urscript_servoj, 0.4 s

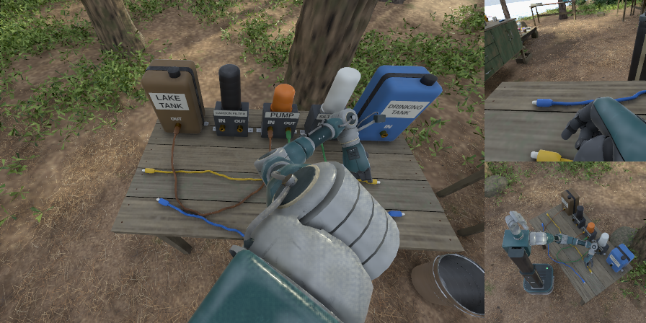R joints 28 29 105 71 -89 -97 149, -59 -621 850, -62 -27 -74, -41 91 1, 20, tips 15 23 124, 15 71 126, 6 44 74, -10 40 66, -21 39 59. Torso joints 751. Base. Head -53 56. Camera 94 -63 1460, 34 -44 -83, -80 -60 0
servoj([0.4960, 0.5026, 1.8262, 1.2399, -1.5474, -1.6941, 2.6072])
rq_move(202)
set_thumb([0.015, 0.023, 0.124])
set_index([0.015, 0.071, 0.126])
set_middle([0.006, 0.044, 0.074])
set_ring([-0.010, 0.040, 0.066])
set_little([-0.021, 0.039, 0.059])
set_torso([0.751])
set_base([0.000, 0.000, 0.0000])
set_head([-0.9244, 0.9757])

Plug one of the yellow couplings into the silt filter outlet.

servoj([0.4378, 0.4909, 1.8679, 1.1724, -1.5001, -1.6130, 2.6472])
set_index([0.015, 0.071, 0.125])
set_middle([0.006, 0.043, 0.074])
set_little([-0.021, 0.040, 0.059])
